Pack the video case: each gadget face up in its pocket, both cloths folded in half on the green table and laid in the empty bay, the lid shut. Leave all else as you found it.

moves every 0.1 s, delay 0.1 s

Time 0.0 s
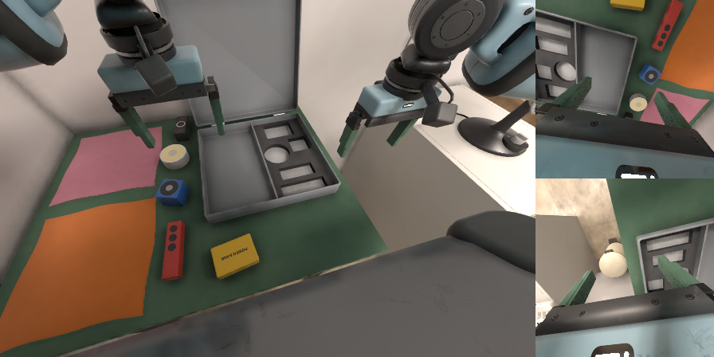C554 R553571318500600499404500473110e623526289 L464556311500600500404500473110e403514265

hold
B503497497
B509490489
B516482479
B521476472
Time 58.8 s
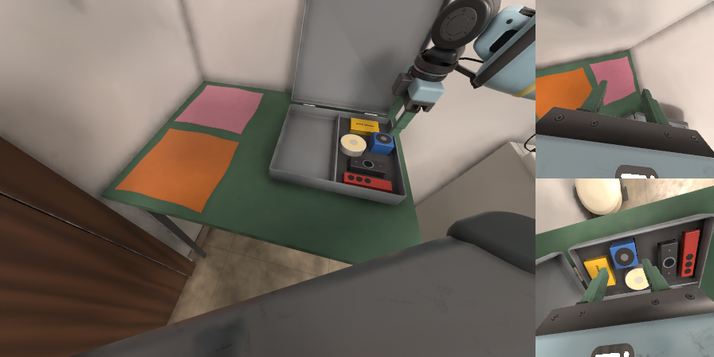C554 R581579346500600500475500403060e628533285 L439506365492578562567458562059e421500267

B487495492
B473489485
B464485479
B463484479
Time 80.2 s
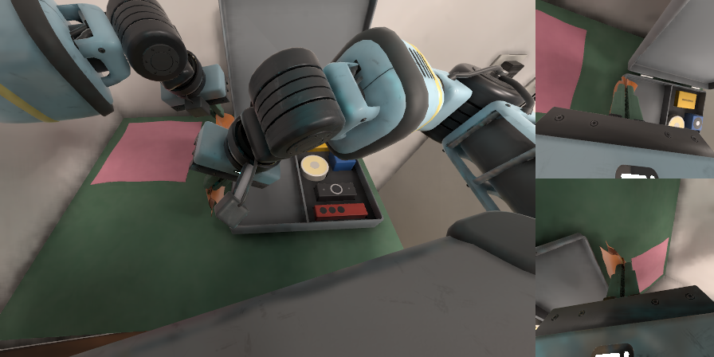C554 R475569293442580515418443490004e576542312 L471568344514585550599483502003e404520266

hold
hold
hold
hold
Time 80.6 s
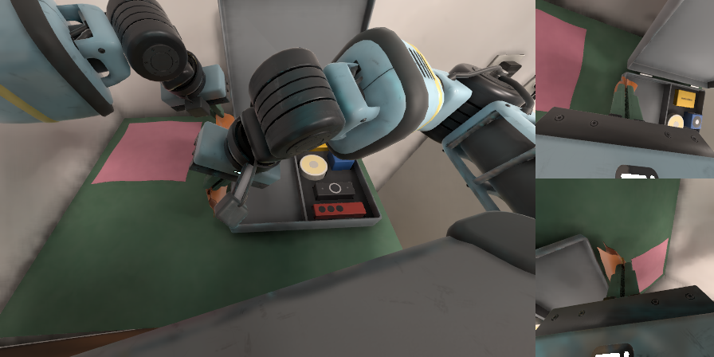C554 R475569293442580515418443490004e576542313 L471568344514585551599483502003e403520267

hold
hold
hold
R500500500500500500500 L500500500500500500500
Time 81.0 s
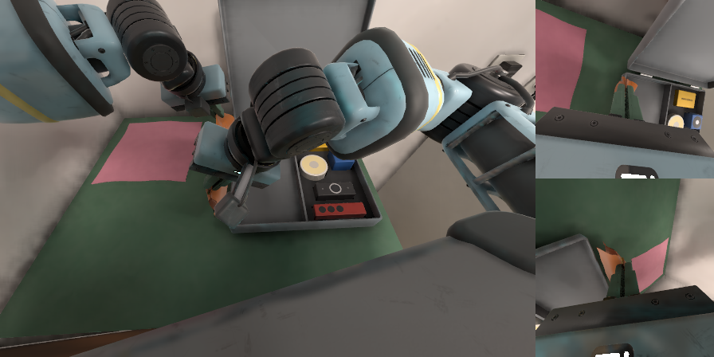C554 R475569293442580515418443490004e576542313 L471568344514585551599483501003e403520267

hold
hold
hold
hold
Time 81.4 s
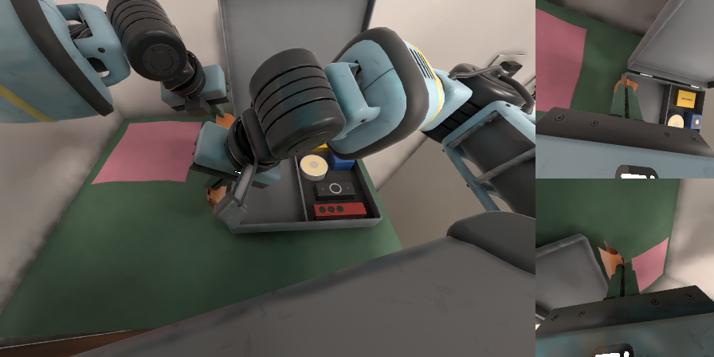C554 R475568294442580516418443491004e576542313 L471568344514585550599483502003e403520267

hold
hold
R505505501500500496500 L505505500501501498500
R512510502500500492500 L512510500501501496500
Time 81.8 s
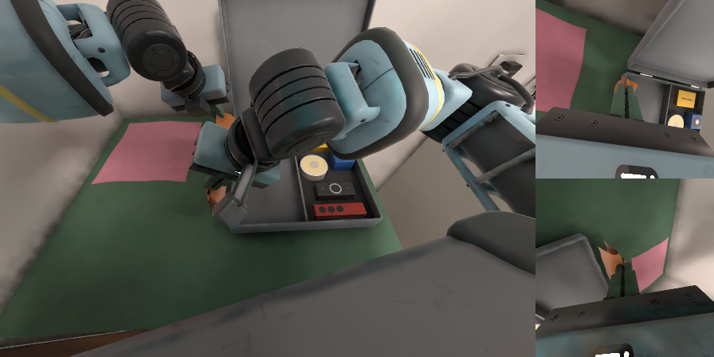C554 R475569294443581516418444490004e576542313 L471568344514585551598483501003e403520267

R519514502500500489500 L519515500500502495500
R523517503500501488500 L525517500500502495500
R525518503500501489500 L526518501501501496500
R525518502500501491500 L525518501501501497500
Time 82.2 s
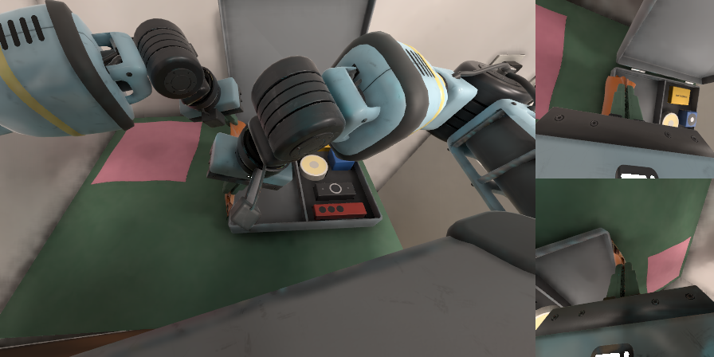C554 R483575295457589516410458491004e577541313 L480574344521584551597476499003e405524270

R525517502500501492500 L525518501501501498500
R524517501500501492500 L524518501500501498500
R524517501500501493500e513500497 L524517501500501497500e517508507
R524518501501501493500 L524517502
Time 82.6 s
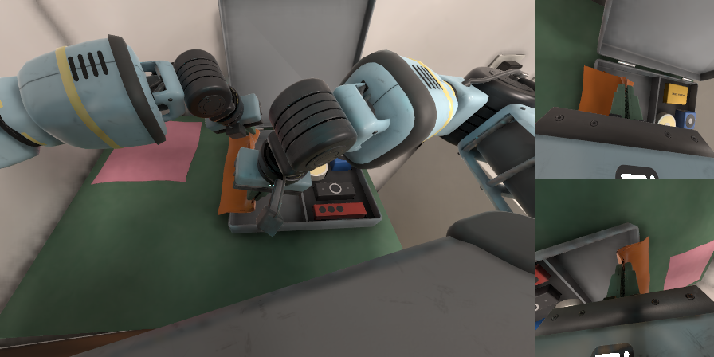C554 R494583295468593517405468492004e583542312 L491582345525583551596472497003e412530273

R524517502501501492500 L524516502501500498500
R524517502500500492500 L524517501501501497500
R524517501500500492500 L524517501500501497500
R523517501500501493500 L524517501500501497500
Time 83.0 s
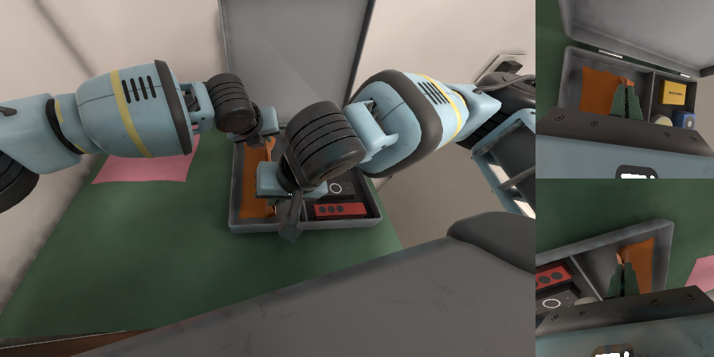C554 R505590296478596517402479492004e589543310 L501590345529581551595469496003e419534276

R522515501500501493500 L523516501
R519513501500501494500 L518513501500500498500
R511508501 L510507501
hold
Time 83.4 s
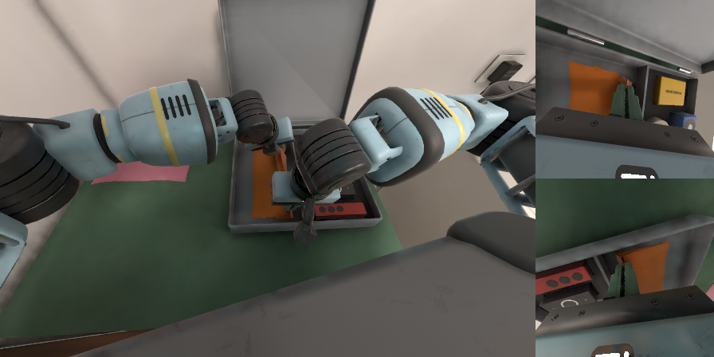C554 R513596296487598518401488494004e593545309 L510596346531580551594466496003e426539278

R500500500500500499500 L500500500
hold
hold
R502488500500500502500 L502488501501501498500
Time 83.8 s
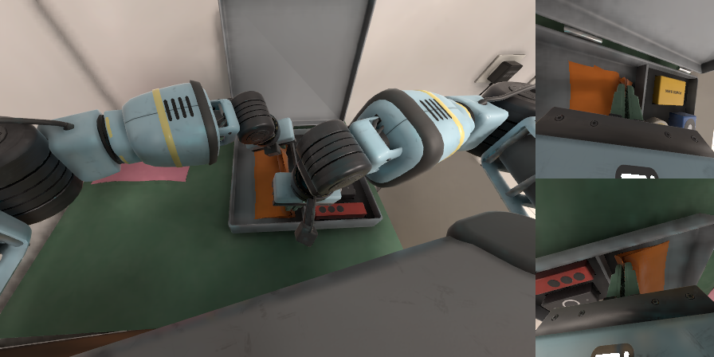C554 R514596296488598518401489494004e594545308 L510596346532580551594466496003e427540278

R504474500500500504500e510484496 L504474501501501496500
R505464499500499505500e514478495 L505464500501501495500
R506460499500499505500 L506460500500502495500
R506458500499499505500 L506458500500502495500e498481499
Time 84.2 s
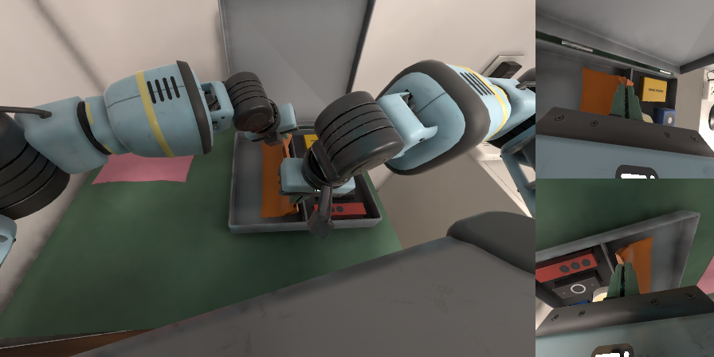C554 R515585296482597518402483493004e598540307 L512584346537578551592460494003e426536278

R505460501499500505500 L504459501501501494500
R499474500500500504500 L499474500501501495500
R492491499 L492491500
R485505500500500498500 L485506500500500500500
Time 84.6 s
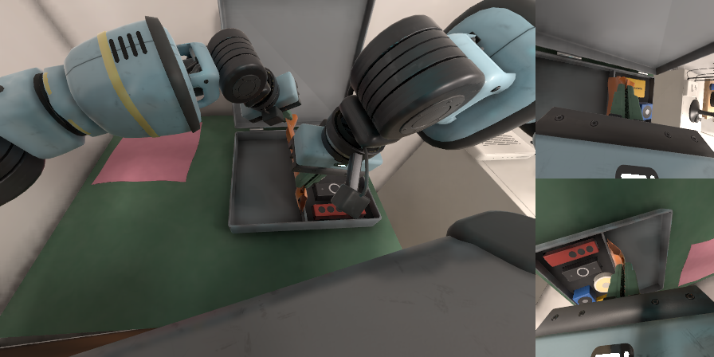C554 R516572296476595518403477493004e603533305 L512571346543575551589454492003e423531277

R480515500500500495500 L480516499499499502500
R478520499500501493500 L478520499499499504500
R477520499500501492500 L479520499500499504500
R478520499501501491500 L479520499500499504500
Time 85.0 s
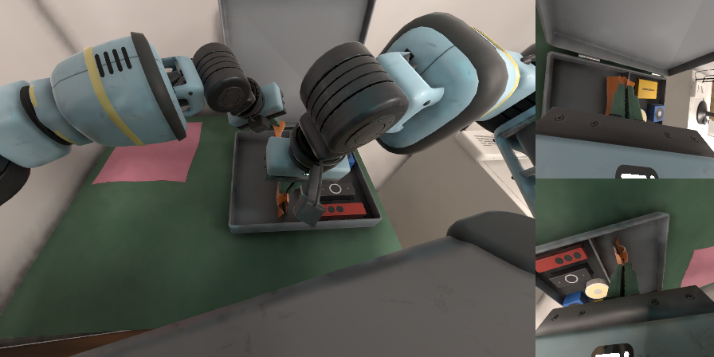C554 R508578296484597518401484493004e591534310 L504577346540577551590458493003e418533276

R478520498501501491500 L478520499499499504500
R478520498501501491500 L478520499499499505500e489503496
R478520499500501492500e461502504 L478521499500499505500e489502495
R478520499500501492500 L479519499500499504500
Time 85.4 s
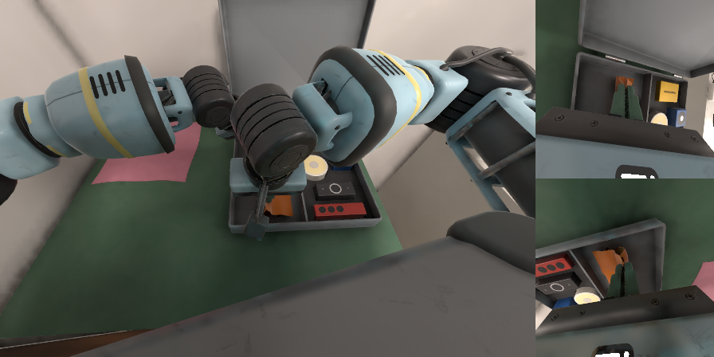C554 R498586295497598519400498495004e573536314 L495586345534579551593464495003e413535274

R479519499501501492500 L479519499499499504500
R480519499501500492500 L481519498499499504500
R483515499500500494500 L483516499500499504500
R490509499500500496500 L491509500
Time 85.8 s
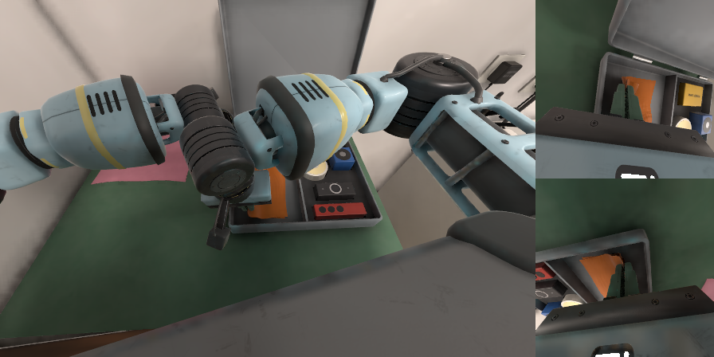C554 R489595295509598519401510495004e557538313 L486594344528581551595469497003e408537272

L497503500
hold
hold
L500500500500500500515
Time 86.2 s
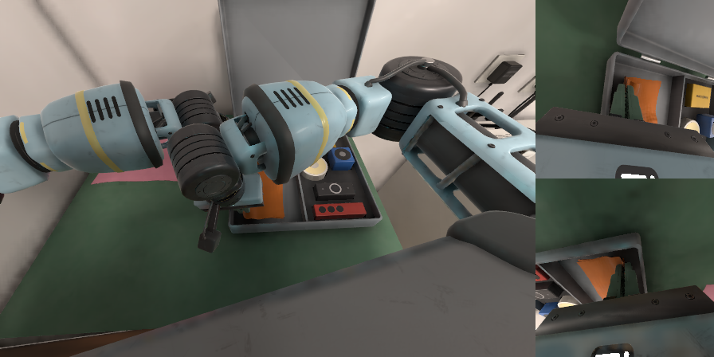C554 R487596295511597519401512495004e552539313 L484595344527582551595471497003e407538272

hold
hold
hold
R499500500500500500515 L496499500
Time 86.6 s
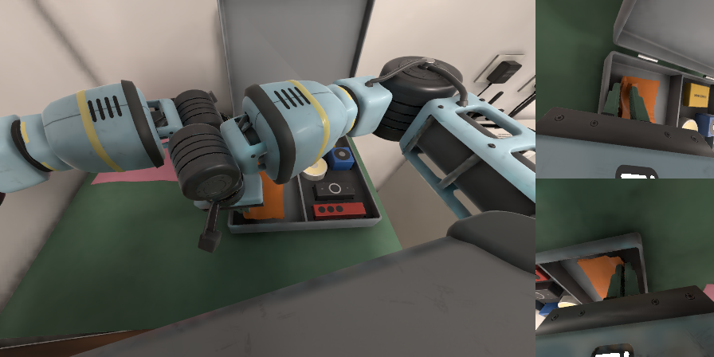C554 R487596295511597519401512495004e552539313 L485595344527582551595470496017e407538272

L496488500
R500498500 L495475500500499500503
R500487500 L490466500498496500500
R500475501e501480500 L483467501495493500507
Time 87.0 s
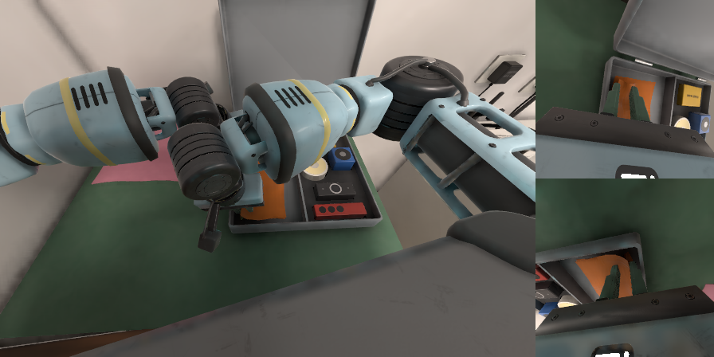C554 R487595295511597519401512495019e552539313 L484588344527582551595470498018e407535271

R497466504499497501500e501472499 L474480502492488501500
R492465508498494501506 L466494503490485501512e495487496
R487478515498489502500 L462500503490483501500e494492496
R482492521497484504505 L461500503491483502505e493495495
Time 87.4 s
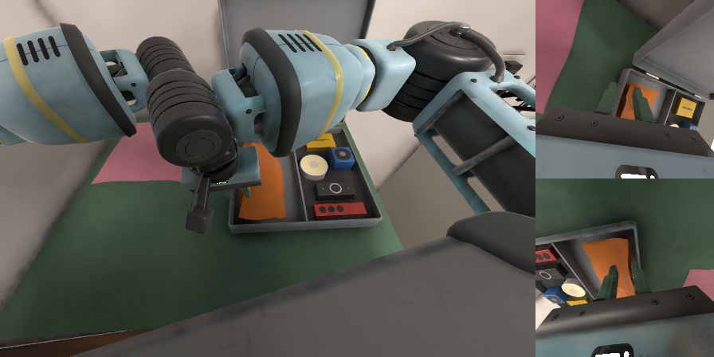C554 R485581297508598518401511489025e553529313 L471581345517588545594472520030e404528270

R480499523497482505500 L462500503492483502500e496494497
R480500523498482505505 L463499503493482502505e496495497
R481501523498482504500 L462501502493482503500e498498499
R481500523499481504504 L462501502493482504505e499498499
